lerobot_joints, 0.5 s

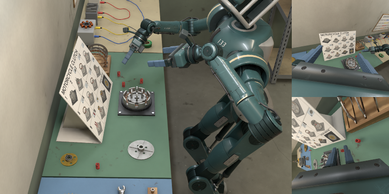R joints 29 49 -27 112 -116 62 45, 522 -196 106, 54 50 -67, 2 -81 -59, 22. L joints 16 95 28 140 -88 54 31, 382 224 415, 82 -42 -38, -49 -87 -8, 110. Torso joints 376. Base. Camera 465 1459 1236, -3 -77 -63, -100 1 3
{"right_j1.pos": 29.1, "right_j2.pos": 48.8, "right_j3.pos": -27.3, "right_j4.pos": 111.7, "right_j5.pos": -115.7, "right_j6.pos": 62.1, "right_j7.pos": 45.5, "right_grip.pos": 20, "left_j1.pos": 15.6, "left_j2.pos": 94.6, "left_j3.pos": 28.2, "left_j4.pos": 140.4, "left_j5.pos": -87.6, "left_j6.pos": 54.5, "left_j7.pos": 31.5, "left_grip.pos": 100, "t1.pos": 376.1, "forward.pos": 0.0, "left.pos": 0.0, "turn_left.pos": 0.0}

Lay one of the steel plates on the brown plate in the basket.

{"right_j1.pos": 39.2, "right_j2.pos": 49.3, "right_j3.pos": -33.0, "right_j4.pos": 106.6, "right_j5.pos": -129.1, "right_j6.pos": 69.6, "right_j7.pos": 41.0, "right_grip.pos": 20, "left_j1.pos": 15.6, "left_j2.pos": 94.6, "left_j3.pos": 28.2, "left_j4.pos": 140.4, "left_j5.pos": -87.6, "left_j6.pos": 54.5, "left_j7.pos": 31.4, "left_grip.pos": 100, "t1.pos": 376.1, "forward.pos": 0.0, "left.pos": 0.0, "turn_left.pos": 0.0}
